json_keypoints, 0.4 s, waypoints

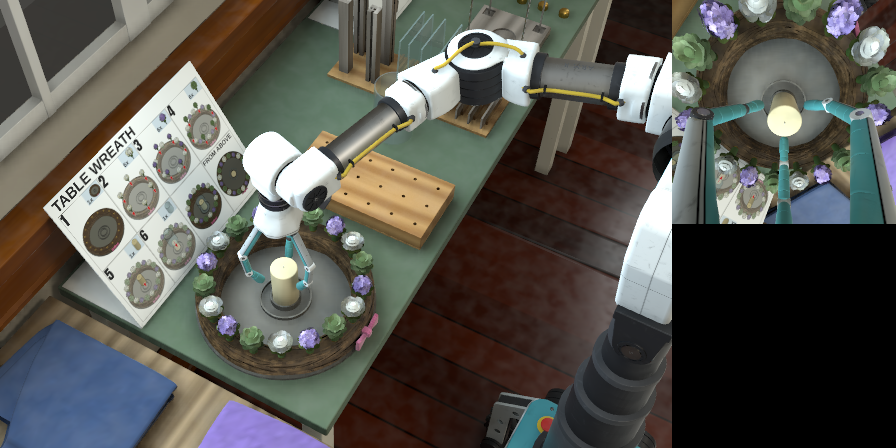R 599 179 873, -1 1 -100, -35 94 1, 69, tips 0 -41 200, 35 21 200, -35 20 199. Base. Camera -1 936 2229, 33 -52 -78, -85 -53 -1
{"arm": {"points": [600.1, 177.4, 993.2, 614.6, 137.1, 872.6, 583.8, 220.6, 873.8], "thumb": [0.0, -41.2, 199.5], "index": [35.3, 20.6, 199.5], "middle": [-35.1, 20.4, 199.2]}, "base": [0.0, 0.0, 0.000]}

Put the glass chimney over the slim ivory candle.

{"arm": {"points": [605.0, 126.7, 1038.9, 624.8, 79.7, 918.2, 583.1, 176.6, 919.7], "thumb": [0.0, -51.2, 199.5], "index": [44.3, 25.6, 199.5], "middle": [-45.1, 25.4, 199.2]}}
